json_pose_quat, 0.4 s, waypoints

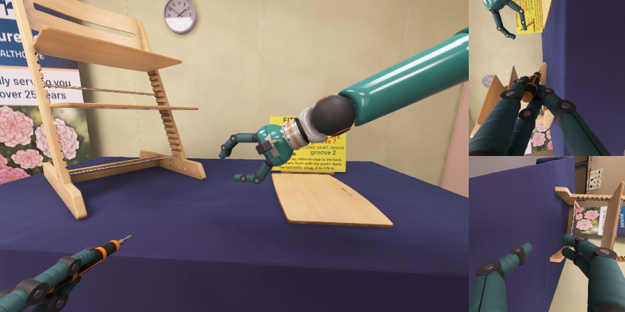R 486 -387 172, 83 26 -49, 47 15 87, 46, tips 0 -32 145, 12 31 147, -12 32 146. L 432 -60 93, 57 -81 -14, -1 16 -99, 0, tips 0 -10 148, 12 -37 157, -12 -13 157. Base. Head -46 12. Camera 169 -67 288, 68 -70 -20, -72 -70 0
{"right": {"position": [0.486, -0.387, 0.172], "rotation": [0.299, 0.513, 0.696, 0.404], "gripper": 0.046, "thumb": [0.000, -0.032, 0.145], "index": [0.012, 0.031, 0.147], "middle": [-0.012, 0.032, 0.146]}, "left": {"position": [0.432, -0.060, 0.093], "rotation": [0.223, -0.195, 0.729, -0.617], "gripper": 0.000, "thumb": [0.000, -0.010, 0.148], "index": [0.012, -0.037, 0.157], "middle": [-0.012, -0.013, 0.157]}, "base": [0.000, 0.000, 0.000], "head": [-0.797, 0.204]}

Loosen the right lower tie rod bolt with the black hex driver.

{"right": {"position": [0.486, -0.387, 0.173], "middle": [-0.012, 0.031, 0.146]}, "left": {"position": [0.462, -0.010, 0.104], "rotation": [0.324, -0.254, 0.689, -0.596], "thumb": [0.000, -0.046, 0.115], "index": [0.012, 0.025, 0.140], "middle": [-0.012, -0.009, 0.155]}, "head": [-0.795, 0.204]}
